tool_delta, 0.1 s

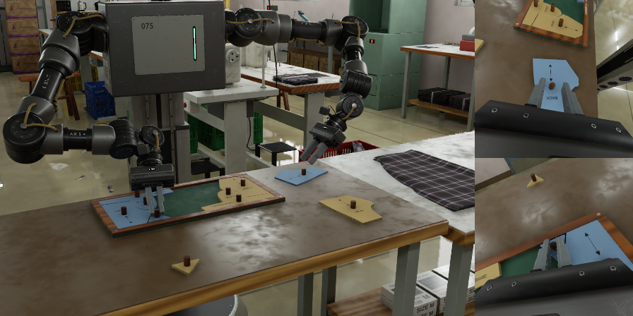R -208 532 1252, 19 65 -74, -97 0 -25, 13. L 214 506 1589, -65 68 -34, -47 0 88, 32. Camera 563, 0 30 95, 100 1 0

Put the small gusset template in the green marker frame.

R502504503500500500487 L500500500
